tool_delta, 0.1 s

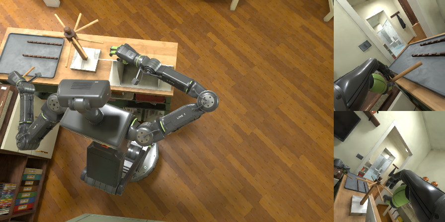R -237 958 588, -61 71 35, -61 -70 36, 24, tips 15 27 125, 24 67 126, 7 66 125, -10 40 66, -21 39 60. L -892 1261 613, -36 88 30, 70 47 -54, 7, tips 15 -34 125, 24 -57 126, 6 -57 125, -10 -41 60, -21 -40 54. Base. Camera 2169, 2 95 30, 100 -2 0

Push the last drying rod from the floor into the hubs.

R484532529503495496500 L537471514488499498493t500494499i500503499m500502499r500500500l501500501 B500500500
